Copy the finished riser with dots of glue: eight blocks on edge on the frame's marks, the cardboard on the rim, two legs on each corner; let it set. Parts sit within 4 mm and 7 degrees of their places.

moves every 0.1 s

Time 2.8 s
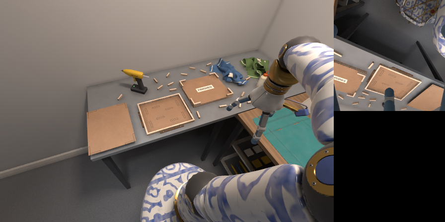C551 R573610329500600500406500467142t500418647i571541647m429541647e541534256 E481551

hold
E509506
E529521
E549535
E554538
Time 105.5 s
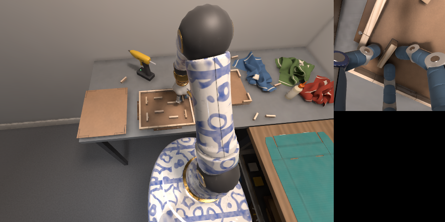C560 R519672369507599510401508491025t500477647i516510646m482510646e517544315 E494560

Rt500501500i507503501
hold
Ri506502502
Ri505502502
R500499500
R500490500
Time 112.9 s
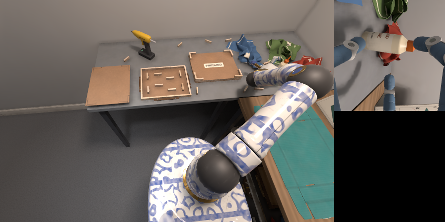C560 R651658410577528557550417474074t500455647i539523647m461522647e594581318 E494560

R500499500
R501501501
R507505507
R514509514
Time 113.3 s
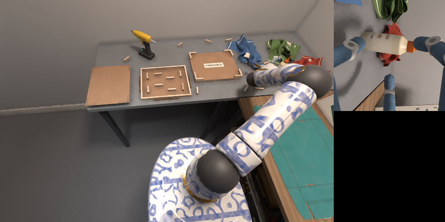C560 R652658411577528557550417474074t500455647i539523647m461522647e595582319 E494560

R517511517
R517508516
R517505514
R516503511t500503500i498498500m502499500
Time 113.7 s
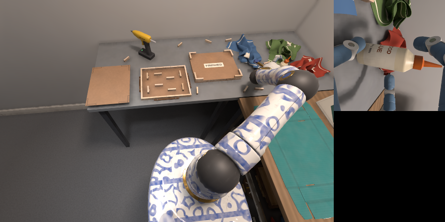C560 R660662417577528557550417474074t500455647i539523647m461522647e595591323 E494560

R510503506t500505500i496497500m504497500
R503503502t500505500i496497500
R500504499t500505500i495498500m504497500
R501503499i495498499m504498499
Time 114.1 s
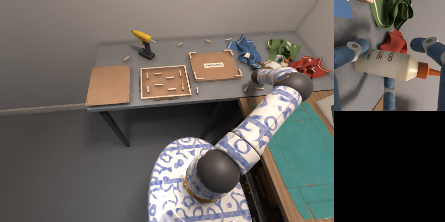C560 R662663419577528557550417474064t500460647i535520647m465520647e595594324 E494560

Ri498499500m502499500
R500500500
Rt500503500i498499500m502499500
Rt500505500i496497500m504498500
Rt500505500i495497500m504498500
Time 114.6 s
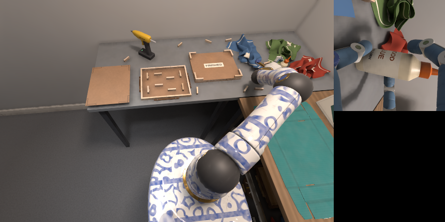C560 R662664419577528557550417474054t500466647i531518647m469518647e595594324 E494560

Rt500505500i496497500m504498500
Rt500505500i495498500m504498500
Rt500501500i495498500m500501500
Rt500499500i495498500
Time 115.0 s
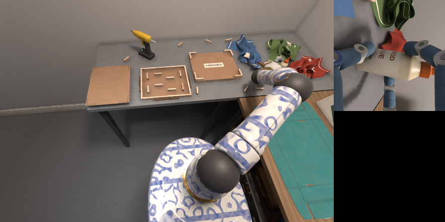C560 R662664419577528557550417474048t500468647i526515647m470518647e595594324 E494560

Rt500503499i497498499m504497499
Rt500507498i494496497m509494497
hold
Ri494498498m509495498
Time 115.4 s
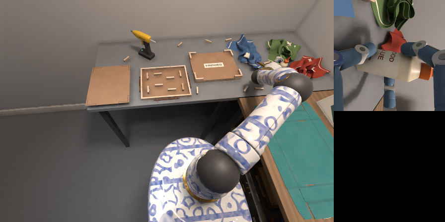C560 R663664419577528557550417474044t500471646i524512645m471517646e595594324 E494560

Rt500505499
Rm508495498
Ri495500499
hold
hold
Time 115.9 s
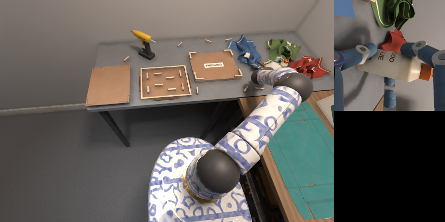C560 R662664419577528557550417474043t500471646i524513646m471517647e595594324 E494560

R499489500499500499500
R498477502499499498500
R495467506497497495500e496480497
R490463511494494490500
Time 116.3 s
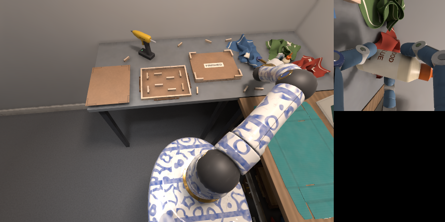C560 R661656420577527558547415477043t500471646i523513646m471517647e594589323 E494560

R482457520489489482500
R474452527485485475500i496501499m508494497
R469449531483482471500
R467450532483482470500
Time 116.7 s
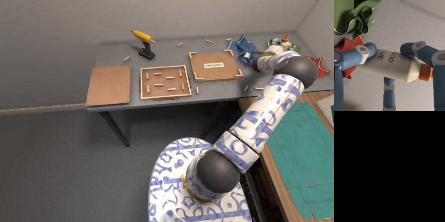C560 R652637430571515569519402501043t500471646i523513646m471517647e586579326 E494560

R464454532484481468500e480482505
R460459531485481467500e484486504
R457467529487481466500
R453472528488481466500
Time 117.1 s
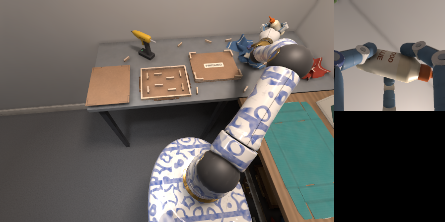C560 R634619444554501584469407521043t500471646i523513645m471516647e578572328 E494560

R450478525490481465500
R448481522492481465500
R446486518494481465500
R443488515496480465500
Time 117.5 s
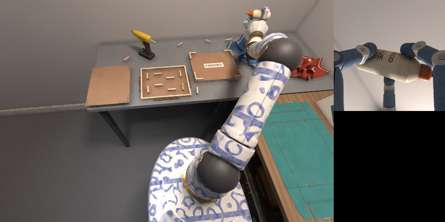C560 R612611453527492596423438516042t500472646i523513645m471517646e572570331 E494560

R440491511498480465500e490498504
R439493507499479464500e491499504
R439496502502479465500
R437499497504478466500
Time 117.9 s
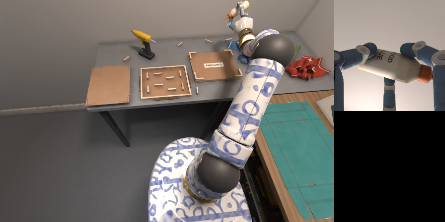C560 R585608456492488599402486490042t500472646i523513645m471517646e567569332 E494560

R437503491506477467500
R438506486508476467500
R439511480511476468500
R442516476512476470500
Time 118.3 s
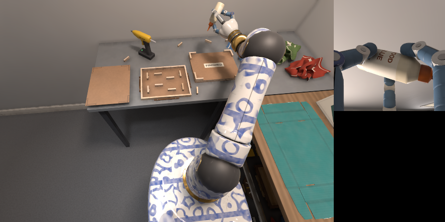C560 R558610450455490589415534460042t500472646i523513645m471517646e561569335 E494560

R449522472512476474500
R456527471512477478500
R462532470512479482500
R466534468512480484500
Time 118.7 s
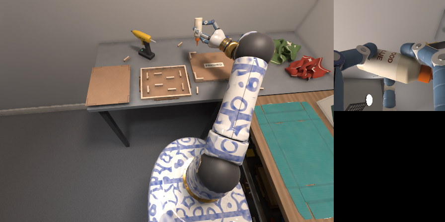C560 R538621438427496568447566447042t500472646i523513645m471517646e558572338 E494560

R469536467512480485500
R472537468512481486500
R477537474510484489500
R482535480508488491500
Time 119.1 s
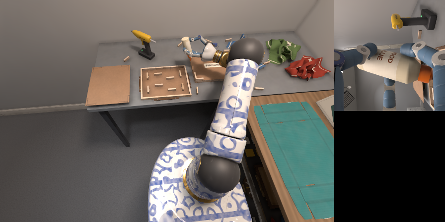C560 R526637424412502547475583450042t500472646i523513645m471517646e556579342 E494560

R489530489504493495500
R495524495502497498500
R499514498
R500505499
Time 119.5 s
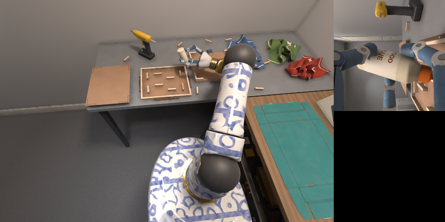C560 R523647421409504541482586453042t500472646i523513645m471517646e556585345 E494560

hold
hold
R495505502
R490510503
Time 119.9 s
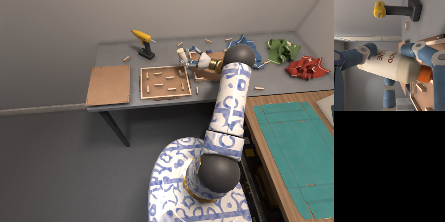C560 R521649421409504541482586453042t500472646i523513645m471517646e556586345 E494560

R491514503
R496513501
R499508500
R499501500
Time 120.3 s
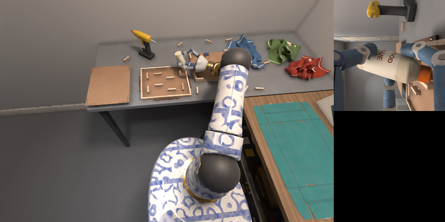C560 R519653422409504541482586452042t500472646i523513645m471517646e555590346 E494560

R497493502
R494488505
R485490513
R476495520
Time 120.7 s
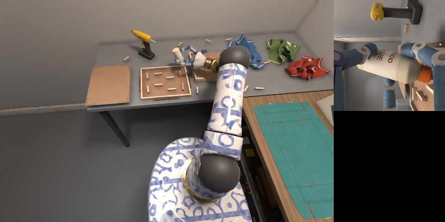C560 R515649425409504541482586453042t500472646i523513645m471517646e553588347 E494560

R472500523
R476502520
R485507513
R493511506t500504498i497502500m507493497
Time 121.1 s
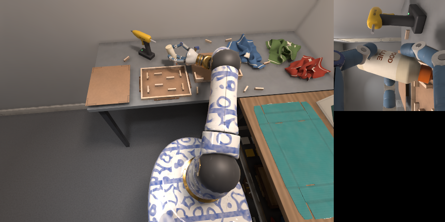C560 R507652432409504541482586452042t500472646i523513645m471517646e548593349 E494560

hold
R498501500
R496493499
R490488499
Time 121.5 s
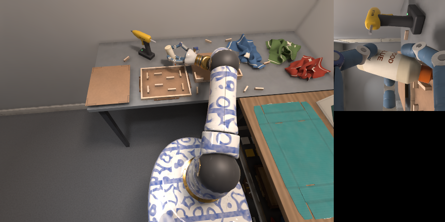C560 R505651432409504542482586452042t500473646i523514646m471517646e548594349 E494560

R476490498
R462496496
R451499495e480490500
R445499495e478491499
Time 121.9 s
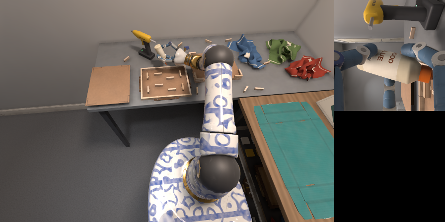C560 R488650431409504541482586453042t500473646i523514646m471517646e541589349 E494560

R442499494
R443500494
R451500495
R460501496
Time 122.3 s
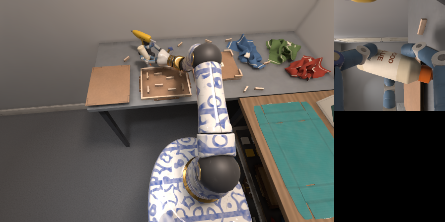C560 R466650429409504541482586453042t500473646i523514646m471517646e531587348 E494560

R475506497
R488510498
R497509499
R500502500
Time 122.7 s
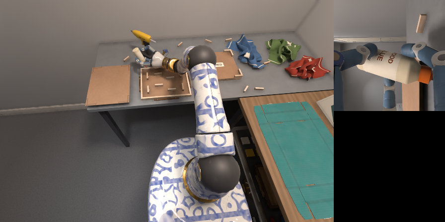C560 R461653428409504541482586453042t500472646i523514646m471517646e527590349 E494560

R500493498
R497488494
R490490484
R484495476m508494497
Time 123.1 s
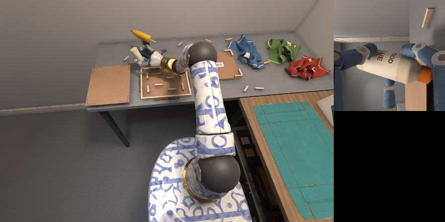C560 R459650424409504542482586452042t500472646i523514646m471517646e527585347 E494560

R483500473
R484503476
R490507484
R495510492
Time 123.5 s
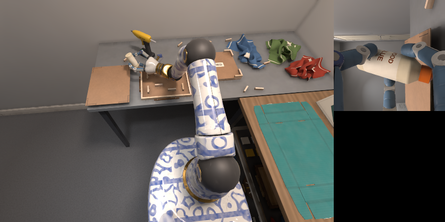C560 R453651415409504542482586453042t500473645i523514646m471517646e524581346 E494560

R499507498
R500501499
R501494496
R501488491
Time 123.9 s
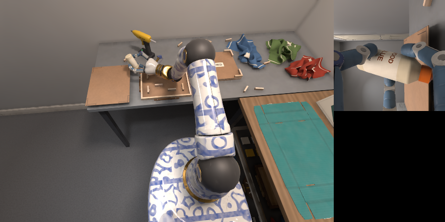C560 R453651414409504541482586453042t500473645i523514646m471517646e524582345 E494560

R502490479
R503495469
R502498476500499500500
hold
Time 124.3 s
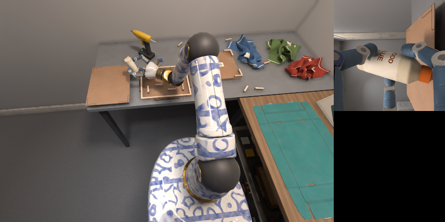C560 R454649404409504541483586453042t500473645i523514646m471517646e524575343 E494560

hold
hold
R502500478
R504500457
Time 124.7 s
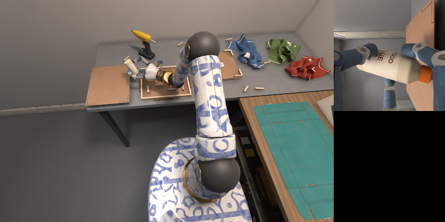C560 R455649398409504541483586452042t500473645i523514646m471517646e525574342 E494560

R505500452
R504502463
R502507478
R500510489
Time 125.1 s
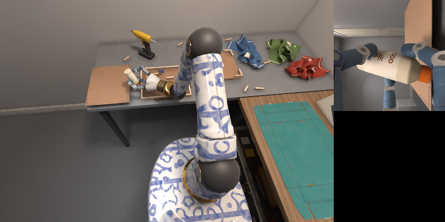C560 R456651385409504541482586453042t500473645i523514646m471517646e525570340 E494560

R500509496
R501503499
R503494498
R506488495
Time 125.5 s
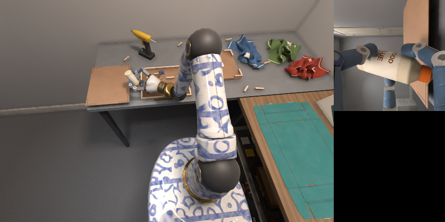C560 R457651384409504541483586452042t500473645i523514646m471517646e525571340 E494560

R515490487
R524495480t500503500m509494498
R528499478
R524502480
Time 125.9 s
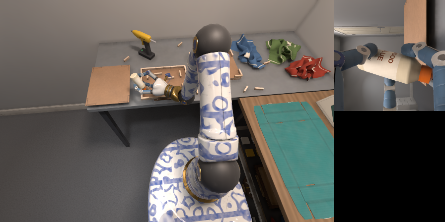C560 R466649377409504541482586452042t500473646i523514646m471518646e529567339 E494560

R516507486
R508511493
R502508498
R501502500
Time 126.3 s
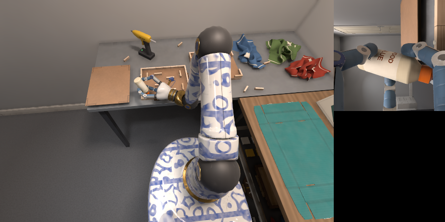C560 R469652374409504541482586452042t500473646i523514646m472518646e531569340 E494560

R503494500
R509488501
R522490502
R536495503
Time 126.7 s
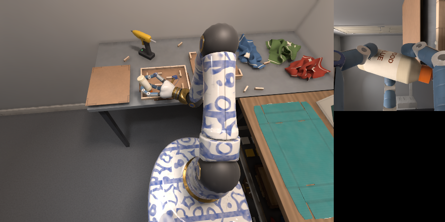C560 R476649374409504541483586452042t500473646i523514646m472518646e533566338 E494560

R547499505
R553499505
R556500505
R555500505
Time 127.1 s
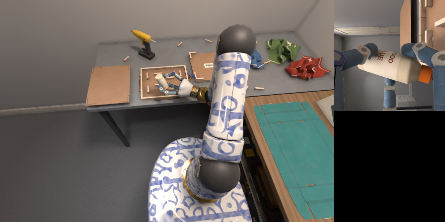C560 R498649377409504541482586452042t500473646i523514646m472518646e544567338 E494560

R547501505
R536502504
R522507502
R510511501
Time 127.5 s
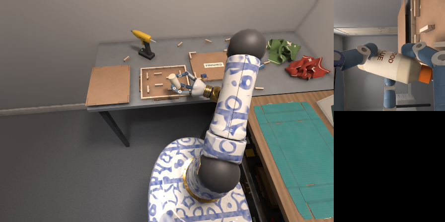C560 R511651378409504541482586452042t500473646i523514646m472518646e552569338 E494560

R503508500
R501502500
R502494502
R505488507
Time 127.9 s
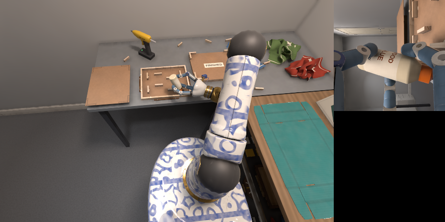C560 R512651379409504541482586452042t500473646i523514646m472518646e553571339 E494560

R513490516
R520495524
R522500527
R520502524
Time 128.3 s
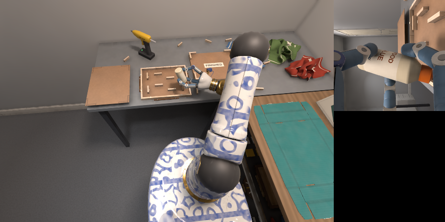C560 R520649388409504540483586452042t500473646i523514646m472518646e556572339 E494560

R513507516
R506510508
R501507502
hold
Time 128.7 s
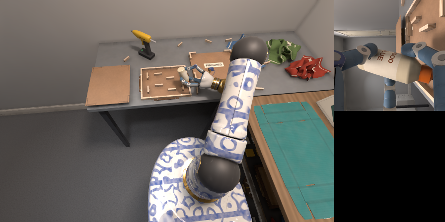C560 R522652392409504541482586452042t500473646i523514646m472518646e558576340 E494560

R500493500
R500488500
R500490499
hold
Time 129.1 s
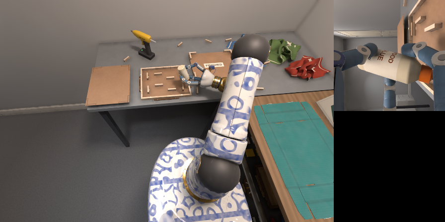C560 R522649392409504541482586452042t500473646i523514646m472518646e557574339 E494560

hold
Rm508493497
R500497500
R501487502499501501500
R504476505499502502500
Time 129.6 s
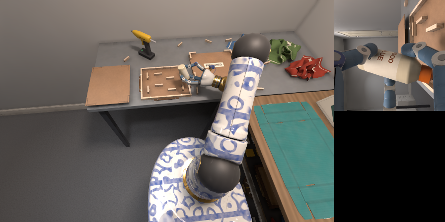C560 R522647392409504541482586452042t500473646i523514646m472518646e557572338 E494560

R511467512497506505500
R518463521493511509500
R526459531490516513500
R532457537489519516500
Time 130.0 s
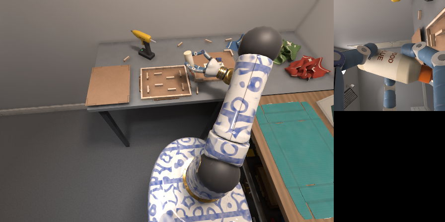C560 R529632401416498554465578448042t500473646i523514646m472518646e558564333 E494560

R538457539488521518500
R541459539488522521500
R546465538488523524500
R551472537488523526500
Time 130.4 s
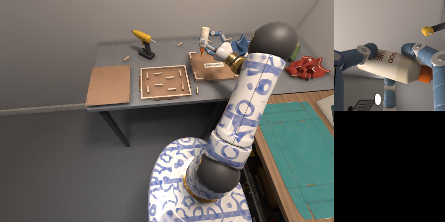C560 R546616418437489577431554452042t500473646i523514646m472518646e560558327 E494560

R558480534489523529500
R561486530490523532500
R563492525492523534500
R564495521493522535500
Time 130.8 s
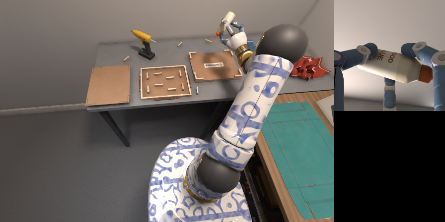C560 R572609432471482594404511473042t500473646i523514646m472517646e565559326 E494560

R565499515495521536500
R565502510497521537500
R564505505499520537500
R562508502501520537500
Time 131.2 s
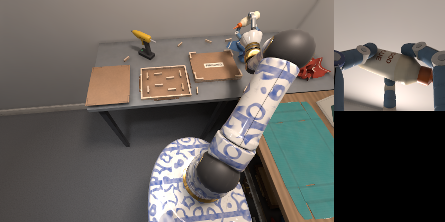C560 R600609437509482598409459500041t500472647i523514646m473517646e570562325 E494560

R560511498503519537500
R558514495505518537500
R555517491507518537500
R552520488508518537500t500505498m506493498e517510496
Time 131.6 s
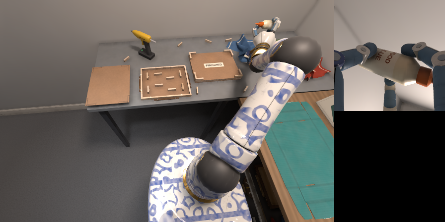C560 R625614435541489590444418516041t500472647i522514646m473517646e576565324 E494560

R548525486509518536500e517511496
R545529485510518536500e515512498
R539534485510518536500e514514499
R535539484510519536500e514516499
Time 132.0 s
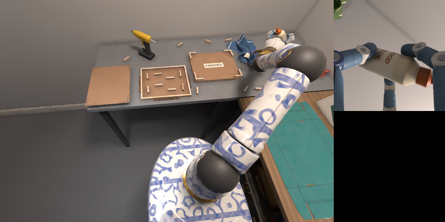C560 R645627429564506576497401510041t500472646i522514646m473516646e583571323 E494560

R532544483511519535500
R529545483511518535500i499499499m506494498
R526543484510517532500
R522539486509515528500
